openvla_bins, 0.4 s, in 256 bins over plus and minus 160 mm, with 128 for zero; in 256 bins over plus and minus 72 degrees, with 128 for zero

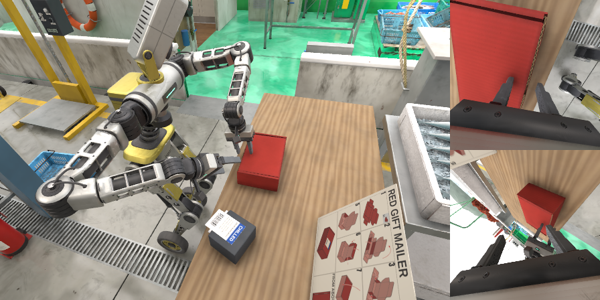R 13 53 820, 77 -2 64, -57 44 70, 84. L 84 3 1033, 26 73 63, -92 -1 39, 46. Base. Camera 811, -6 -72 -70

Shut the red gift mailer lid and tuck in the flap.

128 128 128 128 128 128 194 127 116 116 128 128 128 107 128 128 128
